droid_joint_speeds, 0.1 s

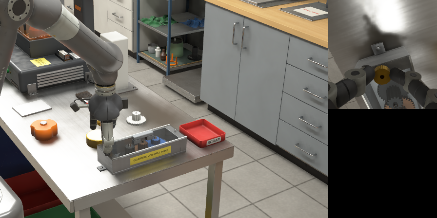R joints 0 16 15 117 -20 57 -62, 506 104 82, 0 0 -100, 43 90 0, 20, tips 0 -23 176, 30 115 165, 0 20 178, -30 115 166. Torso joints 742. Camera -233 -1142 919, 55 71 -44, 80 -60 2

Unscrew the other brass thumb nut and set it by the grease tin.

[0.24, 0.02, 0.30, 0.01, -0.16, -0.01, -1.80, 0.97, 0.000, 0.000, 0.000, 0.000, -0.023, 0.012, 0.000, 0.000, 0.000, 0.000, -0.019, 0.014, 0.000]
